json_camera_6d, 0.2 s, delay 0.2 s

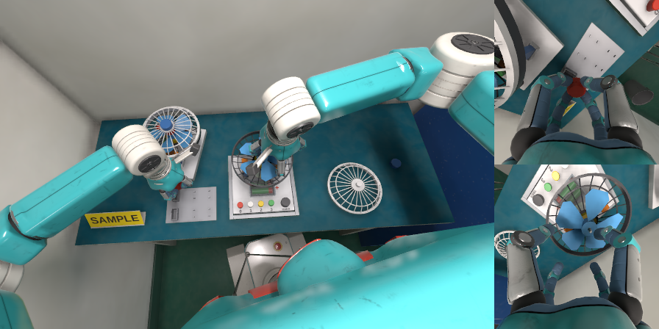R 68 -32 540, 3 23 97, -9 -97 23, 77, tips 0 -49 123, 41 0 123, 0 41 123, -41 0 123. L -187 53 602, 2 37 93, 99 12 -7, 18, tips 0 16 122, 16 0 121, 0 -16 121, -15 0 121. Base. Camera 694, -2 -38 -93
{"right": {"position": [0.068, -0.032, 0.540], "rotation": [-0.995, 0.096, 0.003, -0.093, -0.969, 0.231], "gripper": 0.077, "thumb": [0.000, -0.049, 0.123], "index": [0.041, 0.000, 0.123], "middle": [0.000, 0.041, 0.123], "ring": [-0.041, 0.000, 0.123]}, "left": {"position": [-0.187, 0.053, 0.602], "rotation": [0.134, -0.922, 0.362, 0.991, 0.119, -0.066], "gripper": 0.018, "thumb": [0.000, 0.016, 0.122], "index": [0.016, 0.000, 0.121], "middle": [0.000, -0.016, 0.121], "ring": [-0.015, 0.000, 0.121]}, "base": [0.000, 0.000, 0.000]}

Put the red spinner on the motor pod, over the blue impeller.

{"right": {"position": [0.124, -0.018, 0.556], "rotation": [-0.999, 0.036, 0.018, -0.030, -0.963, 0.268], "gripper": 0.043, "thumb": [0.000, -0.032, 0.123], "index": [0.022, 0.000, 0.123], "middle": [0.000, 0.022, 0.123], "ring": [-0.022, 0.000, 0.123]}, "left": {"position": [-0.085, 0.007, 0.571], "rotation": [0.195, -0.911, 0.364, 0.981, 0.173, -0.092], "gripper": 0.003, "thumb": [0.000, -0.008, 0.106], "index": [-0.017, 0.000, 0.096], "middle": [0.000, 0.017, 0.096], "ring": [0.016, 0.000, 0.098]}, "base": [0.000, 0.000, 0.001]}
